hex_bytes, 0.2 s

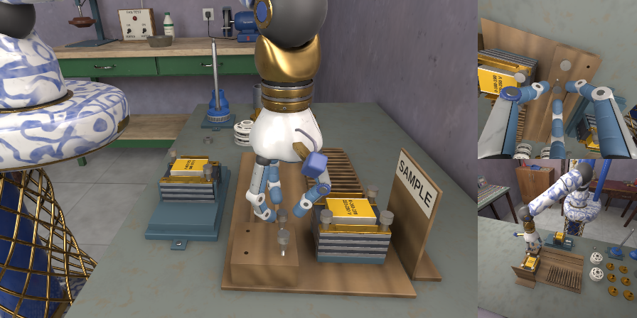R 52 266 359, 0 100 1, -95 0 32, 30, tips 0 -23 146, 20 12 146, -20 12 146. Base. Camera 355, -2 47 88, 100 3 0

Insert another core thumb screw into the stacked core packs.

8047FC86A800800800DB28008568007B27CB8018547CE801800800800
